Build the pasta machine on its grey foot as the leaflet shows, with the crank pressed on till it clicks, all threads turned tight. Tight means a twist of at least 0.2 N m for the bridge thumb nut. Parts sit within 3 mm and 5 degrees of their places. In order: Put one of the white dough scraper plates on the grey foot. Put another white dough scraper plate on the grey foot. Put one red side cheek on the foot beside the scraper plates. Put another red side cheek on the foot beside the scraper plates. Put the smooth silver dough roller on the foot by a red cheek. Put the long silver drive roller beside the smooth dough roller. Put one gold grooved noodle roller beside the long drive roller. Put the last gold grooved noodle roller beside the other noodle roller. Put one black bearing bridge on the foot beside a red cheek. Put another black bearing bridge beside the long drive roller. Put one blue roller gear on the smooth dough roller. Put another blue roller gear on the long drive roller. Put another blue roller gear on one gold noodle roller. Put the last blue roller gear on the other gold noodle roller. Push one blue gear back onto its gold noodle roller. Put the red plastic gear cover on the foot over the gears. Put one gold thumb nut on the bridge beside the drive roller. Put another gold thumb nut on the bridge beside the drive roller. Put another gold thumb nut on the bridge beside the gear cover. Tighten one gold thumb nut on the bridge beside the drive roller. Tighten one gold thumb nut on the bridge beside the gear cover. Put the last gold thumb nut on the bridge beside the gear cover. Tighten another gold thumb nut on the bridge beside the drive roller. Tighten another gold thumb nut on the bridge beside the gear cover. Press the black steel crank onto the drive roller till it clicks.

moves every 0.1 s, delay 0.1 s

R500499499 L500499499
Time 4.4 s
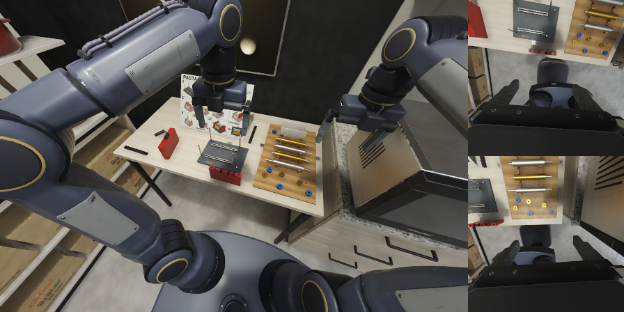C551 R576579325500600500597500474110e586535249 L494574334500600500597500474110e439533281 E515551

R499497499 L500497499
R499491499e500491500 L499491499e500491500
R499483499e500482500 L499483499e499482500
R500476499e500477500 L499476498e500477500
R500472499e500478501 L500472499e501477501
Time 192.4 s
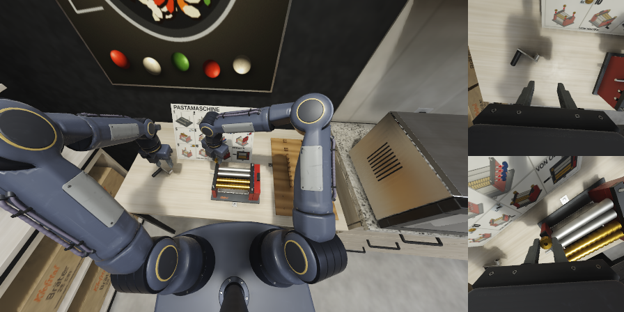C554 R482655353500600500582500443024e552567330 L425651345500600500600500492046e424540286 E497555

R501505499e500506504
R501505499
R501503499
hold
hold
R502500499500500500510
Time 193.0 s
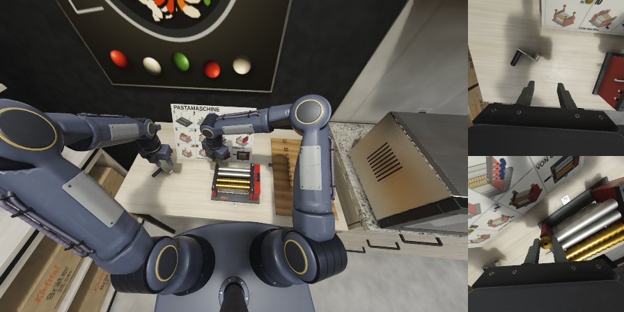C554 R482657353500600500582500443024e552569331 L425651345500600500600500492046e424540286 E497555

R502500499500500500509
hold
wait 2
R500499499
hold
R501497499
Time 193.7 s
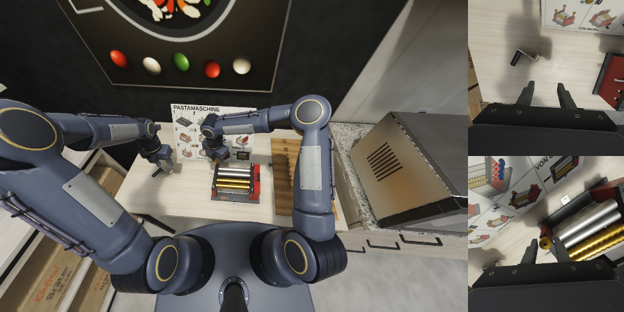C554 R482657353500600500582500443033e552569331 L425651345500600500600500492046e424540286 E497555

R502485499
R505474497500499500513
R521474492500498500500
R538482487500496500500e535484485
R550490484500495500500e543485482
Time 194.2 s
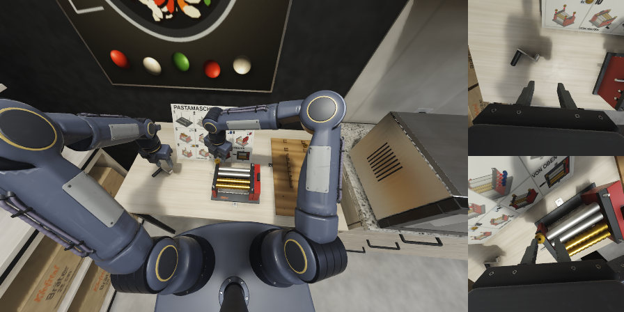C554 R491647351500600500584500446033e560562326 L425651345500600500600500491046e424540286 E497555

R553496483500495500500e544486478
R554499482500496500500e542487475
R553500482499495500500
R553502482499495499500
R553504482500495499500
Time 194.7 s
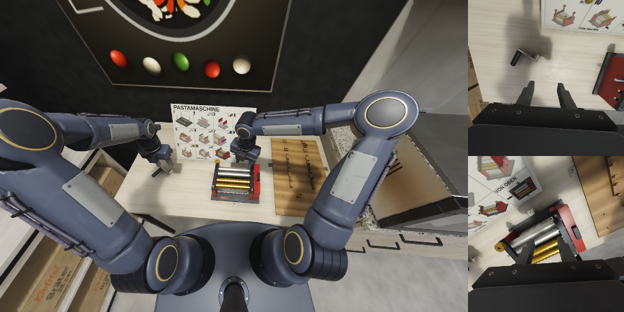C554 R519647342500600500589500454046e582554311 L425651345500600500600500492046e424540286 E497555

R552507483500495500500e530491466
R552511483500495500500e528494467
R551517483500495500500
R549521483500495499500
R548523484499495499500
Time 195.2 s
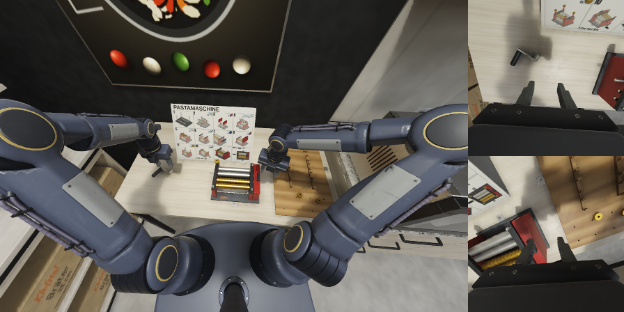C554 R545654333500600500593500462046e595550294 L425651345500600500600500492046e423540286 E497555

R545524485499495500500
R546525485500496500500e516504483
R547526484500496500500e517506484
R546526484500495499500e516507486
R543524485501495499500e514508488
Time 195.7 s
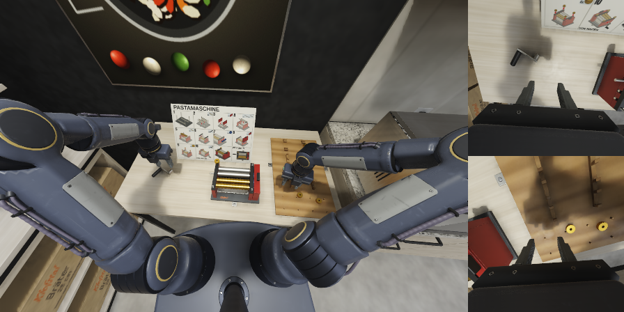C554 R570668326500600499596500471046e604552285 L425651345500600500600500492046e423540286 E497555

R537520487500496500500
R528514490500497500500
R516508494
hold
hold
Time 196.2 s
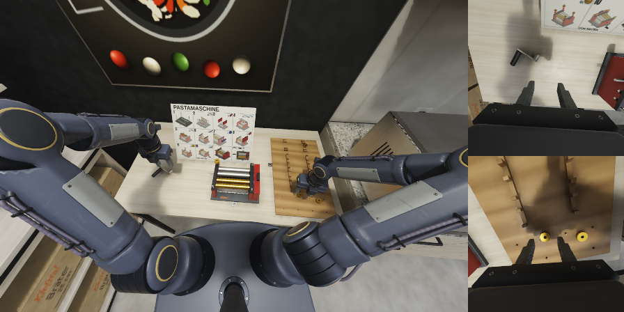C554 R582675322500600500597500475046e608554281 L425651345500600500600500492046e423540286 E497555

hold
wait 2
R499499499
R498499499
hold
hold
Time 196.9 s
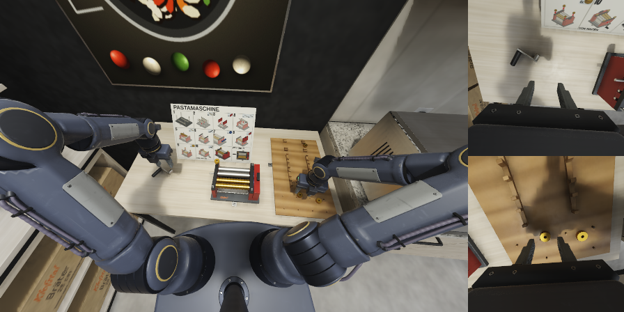C554 R582675322500600500597500475046e608554281 L425651345500600500600500492046e423540286 E497555

hold
R499508499
R499517500
R499520500
R500516499
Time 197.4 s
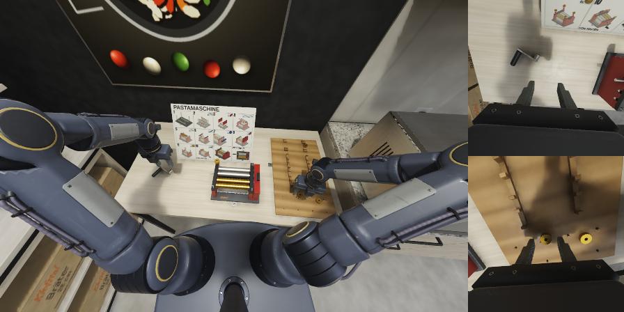C554 R582681322500600499597500475046e610558286 L425651345500600500600500492046e423540286 E497555

R500508499
R500502499500500500460
R499500499500500500460
R499499499500500500460
hold
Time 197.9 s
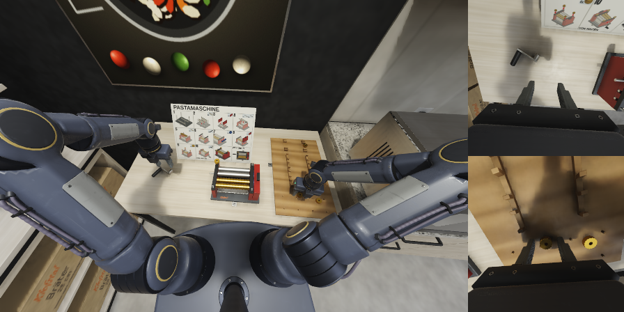C554 R581683322500600499597500475036e611560288 L425651345500600500600500492046e423540286 E497555

R500499499500500500464
R502500498500500499500
hold
hold
R502497498
R502486498
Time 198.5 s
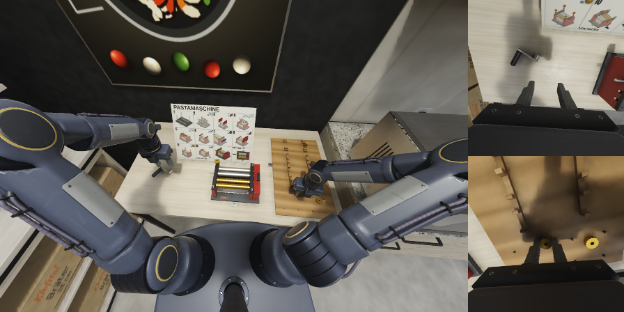C554 R581683322500600500597500475023e611560287 L425651345500600500600500492046e424540286 E497555

R498473498
R483466499e485478485
R467467499e483481492
R457471499e483485500
R452475499e484490508
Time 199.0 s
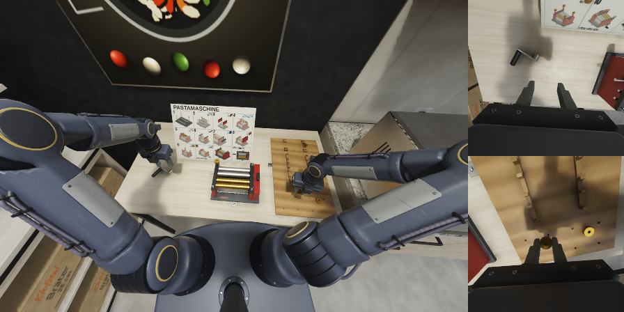C554 R572669322501600500597499475023e602550282 L425651345500600500600500492046e423540286 E497555

R449477500e485494512
R450478500e486496515
R450478499e486498518
R451479499e486500521
R449481499e484503526
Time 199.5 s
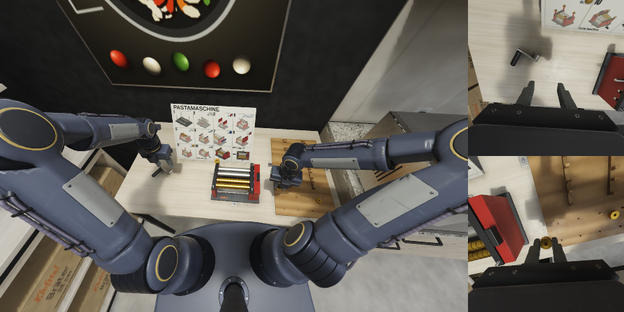C554 R546657322501600500597499475023e595547290 L425651345500600500600500492046e424540286 E497555

R447482499e481505530
R447485500e477506533
R447487500e473507534
R447490499e468508535
R447492499e464509532
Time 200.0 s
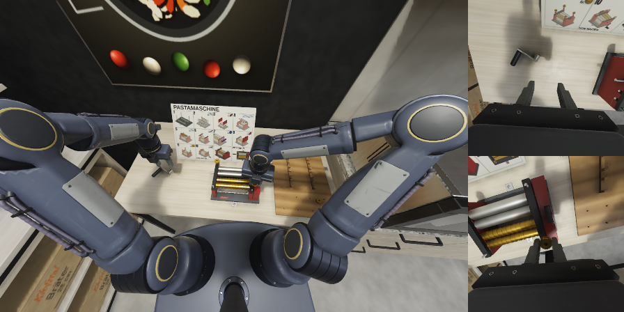C554 R518649322501600500597499475023e581550308 L425651345500600500600500492046e424540286 E497555

R447493499e461509530
R446492499e458509526
R448492499e457509522
R450495499e458510518
R460503499e464511514
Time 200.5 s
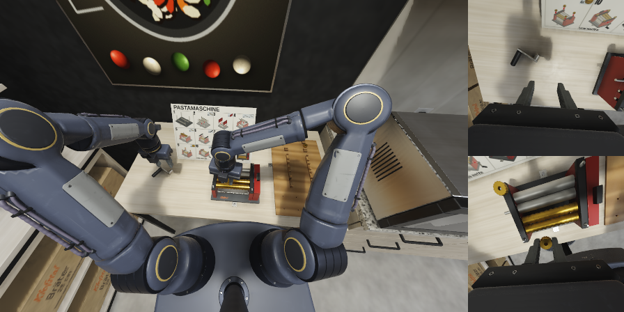C554 R490645322501600499597499475023e559555321 L425651345500600500600500492046e424540286 E497555

R473511499e473511511
R487517500e484510509
R496518499e491509507
R501512499
hold
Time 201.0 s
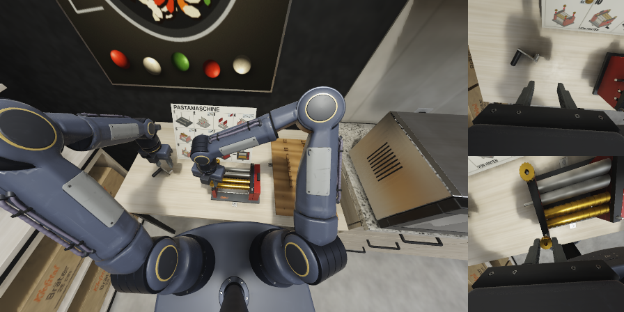C554 R479652322500600500597499475023e550560325 L425651345500600500600500492046e424540286 E497555

hold
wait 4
R502500499
hold
hold
hold
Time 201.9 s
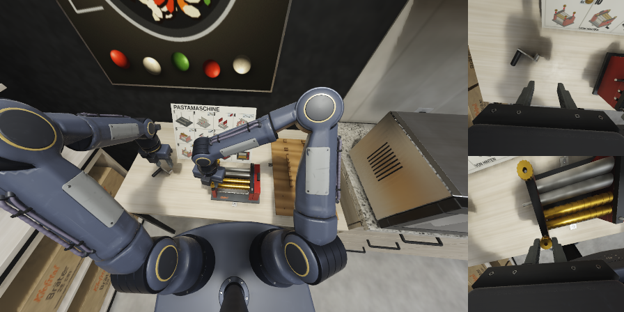C554 R480653322500600500597500475023e550560325 L425651345500600500600500492046e424540286 E497555

R501500500
R501502500
R501504499
R501505499
R501505499
R501505499
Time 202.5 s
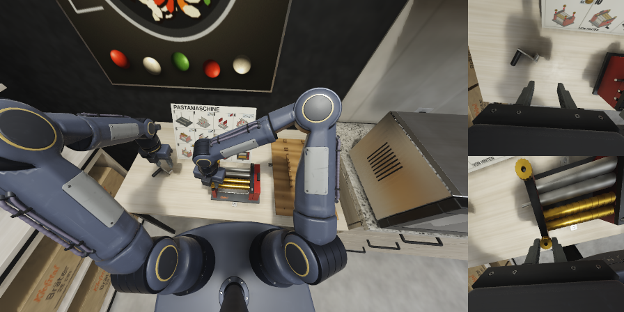C554 R480655322500600500597500475023e550561326 L425651345500600500600500492046e424540286 E497555

R501505499
R501505499
hold
R502502499
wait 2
R502501499500500500510
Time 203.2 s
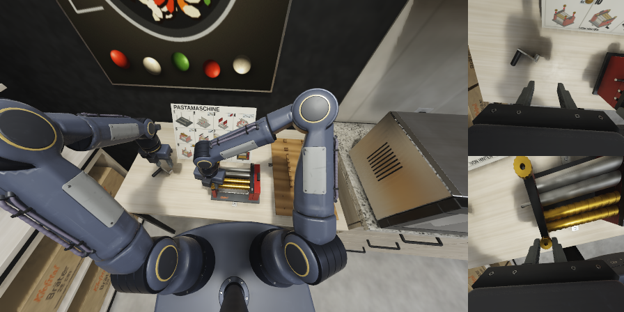C554 R480657322500600499597500475023e549561326 L425651345500600500600500492046e424540286 E497555

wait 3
R501500499
hold
hold
R500497499
R501487499
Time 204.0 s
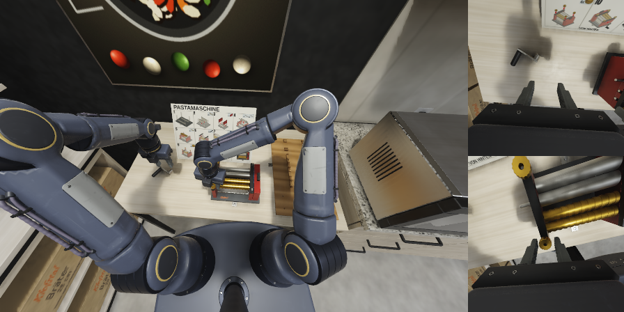C554 R480657322500600499597500475033e549561326 L425651345500600500600500492046e424540286 E497555

R505476499500499500513
R520477498500495500500e525489491
R536484497500490500500e538491490
R548494496500487500500e545492487
R551501496500486500500e545493484
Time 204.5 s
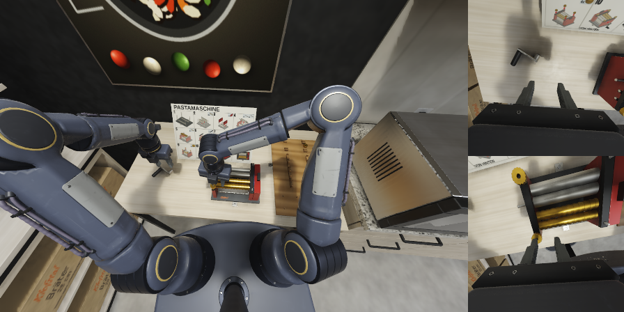C554 R490648322500600500599500485033e564556320 L425651345500600500600500491046e424540286 E497555

R552505496500486500500e545494481
R553505496500486500500e544495477
R552505496500486499500e542495473
R552505496500486499500e540495468
R552505496500486500500e537495464
